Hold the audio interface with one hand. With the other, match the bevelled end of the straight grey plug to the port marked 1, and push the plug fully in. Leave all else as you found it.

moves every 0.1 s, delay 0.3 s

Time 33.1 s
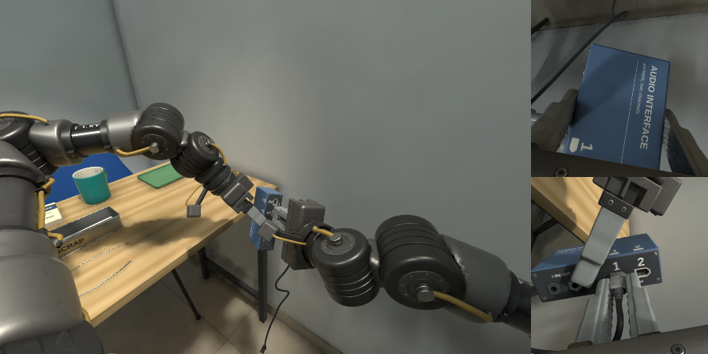C527 R503578357463529589512407535014e592566280 L495589364563578500464529589075e392536345

hold
hold
hold
hold
hold
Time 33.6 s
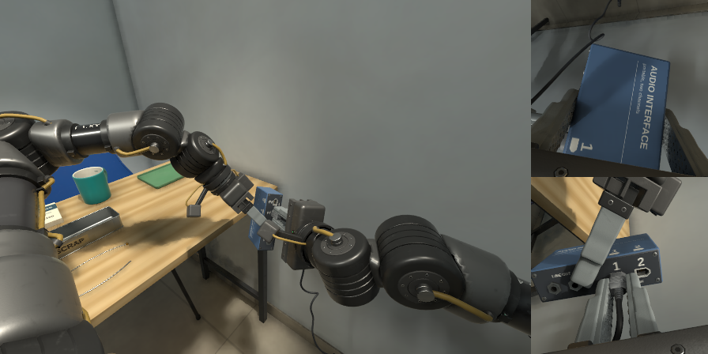C527 R503578357463529589512407535014e592566280 L495589364563578500464529589075e392536345

hold
hold
hold
hold
hold
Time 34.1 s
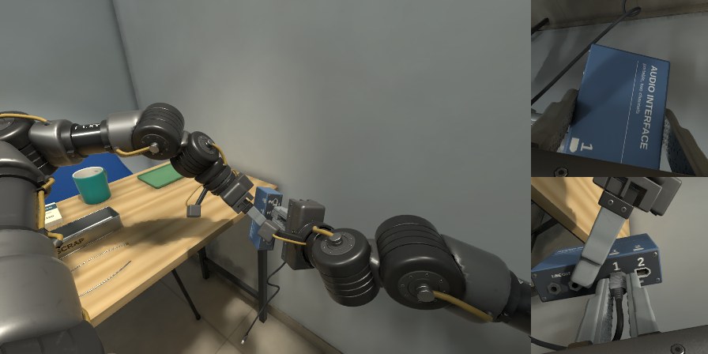C527 R503578357463529589512407535014e592566280 L495589364563578500464529589075e392536345

hold
hold
hold
hold
hold
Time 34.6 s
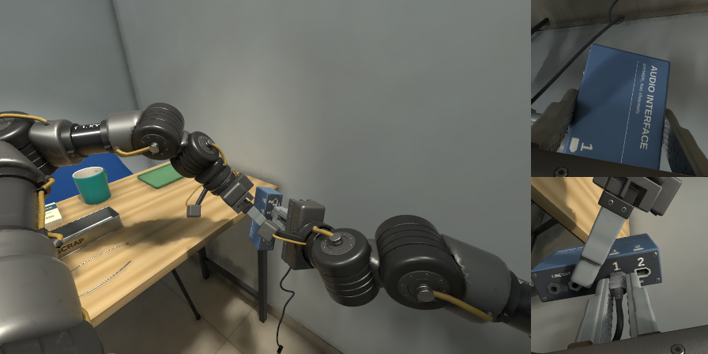C527 R503578357463529589512407535014e592566280 L495589364563578500464529589075e392536345

hold
hold
hold
hold
hold
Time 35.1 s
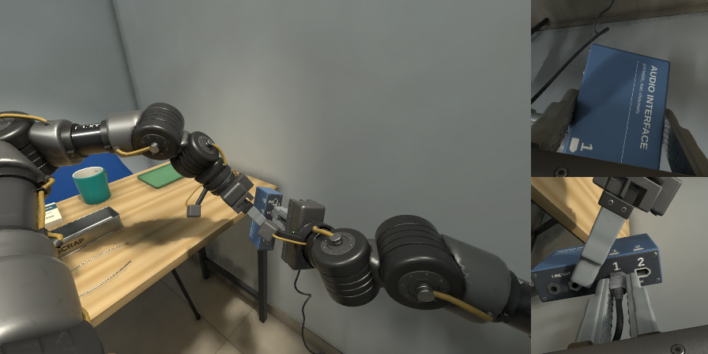C527 R503578357463529589512407535014e592566280 L495589364563578500464529589075e392536345

hold
hold
hold
hold
hold
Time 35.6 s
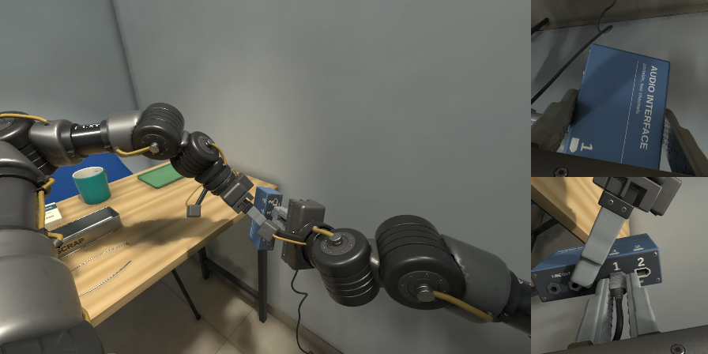C527 R503578357463529589512407535014e592566280 L495589364563578500464529589075e392536345

hold
hold
hold
hold
hold
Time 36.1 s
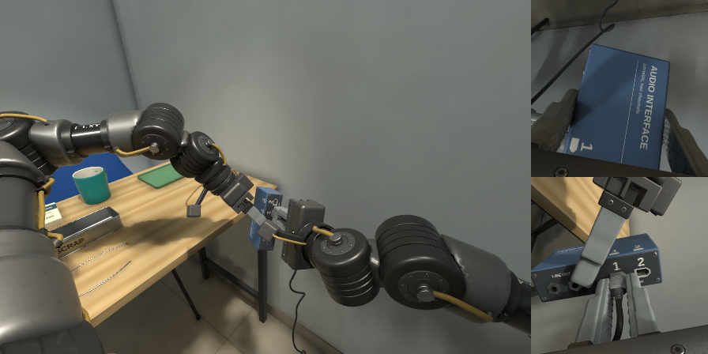C527 R503578357463529589512407535014e592566280 L495589364563578500464529589075e392536345

hold
hold
hold
hold
hold
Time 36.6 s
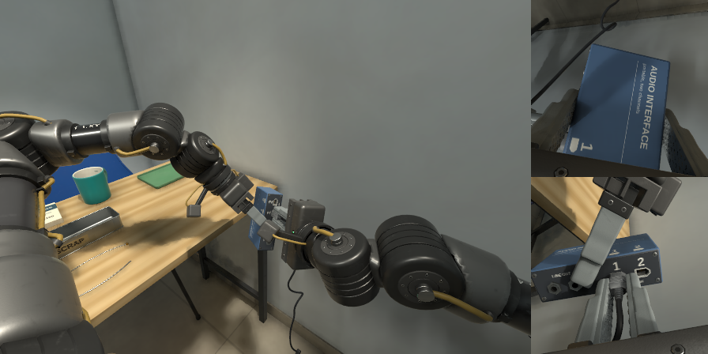C527 R503578357463529588512407535014e592566280 L495589364563578500464529589075e392536345

R501499497501500500519
hold
R501499497500500500500
hold
R500499498
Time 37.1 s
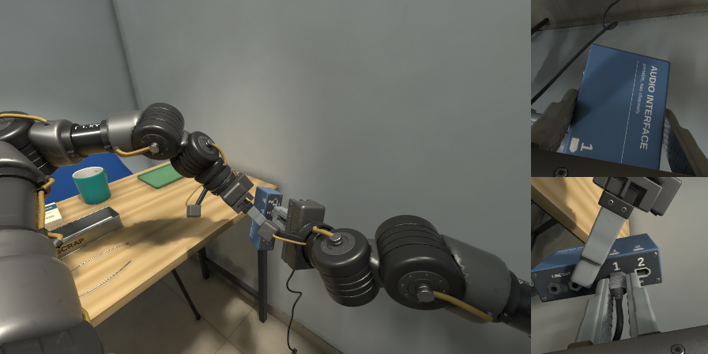C527 R503578357464528589512407535017e592566280 L495589364563578500464529589075e392536345

R502498495
R505496489 L499498501501501500500
R508494480 L498498504502503501500
R511491473500500500504 L496497509504505502500
R513489468 L492496516506509503500
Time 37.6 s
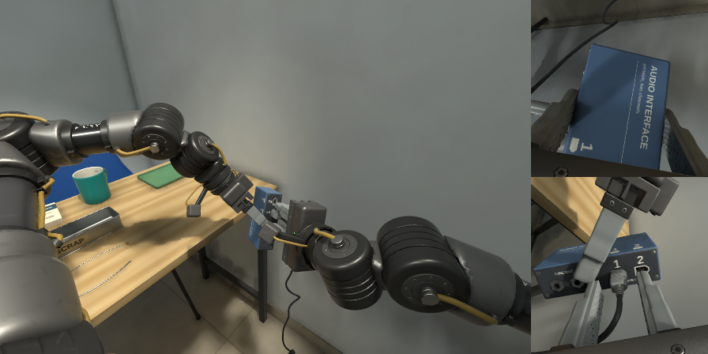C527 R503577355463528589512407535033e593566280 L495589364562578500463529588075e392536345

R514489467500500500506 L490495521509513504500
R513490469 L488495523510514504500
R511492474 L489494524511514504500
R507494481 L488494523511515505500
R504496489 L489494521511515505500
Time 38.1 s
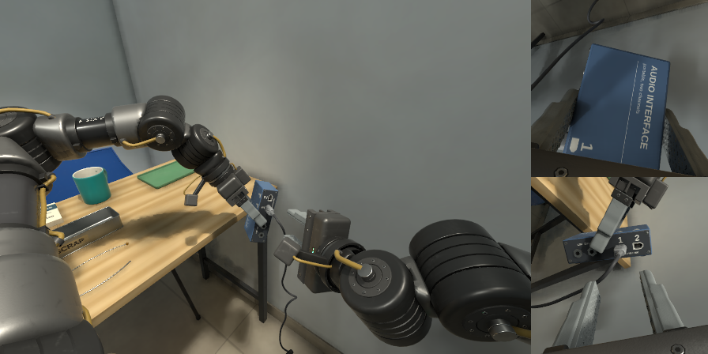C527 R509573341463528589512407535039e600560277 L492588371559581499475520595075e394534345

L490494520510514505500
L491493520510515505500e511490503
L490493519511515505500
L491494517511514505500
L491494516510514504500
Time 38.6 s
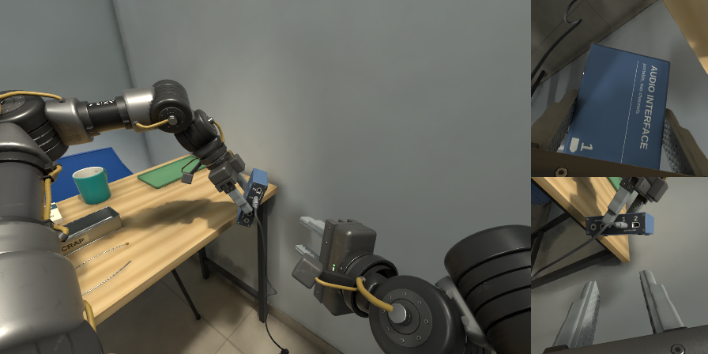C527 R513570333463528589512407535039e602552275 L486586382551586500501500600075e398528346

L492494515510515505500
L492494515510515505500
L493494515511515505500
L492495514511515504500
L492495514510514504500
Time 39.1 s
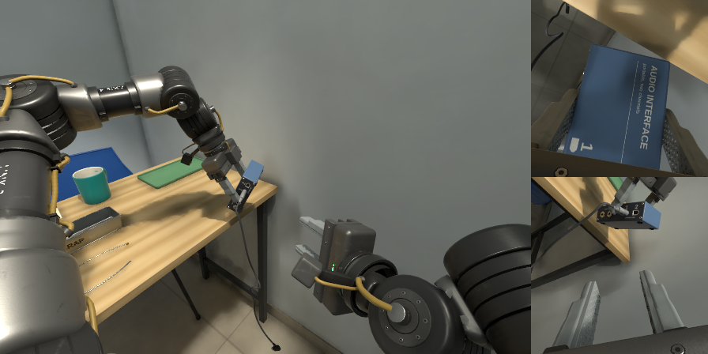C527 R512570333463528589512407535039e602552275 L481583392544590503529483594075e404522347

L492496514510514505500
L493496514511515505500
L493497514511515505500
L493497514510515505500
L492498515510515505500
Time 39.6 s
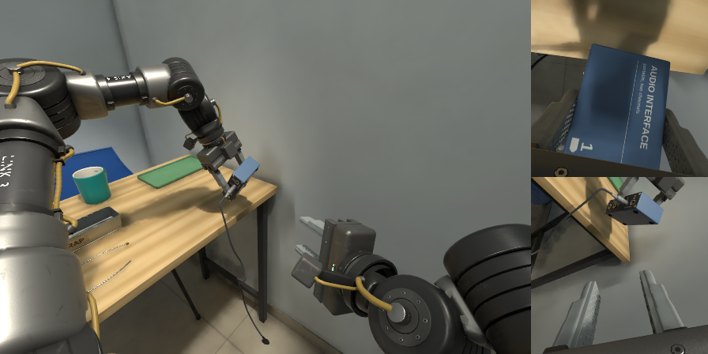C527 R512570333463528589512407535039e602552275 L477582400537592509554470578075e408517346

L492499516510514504500
L492500516511514504500
L492500516511515505500
L492501516510515505500
L492501517510515505500
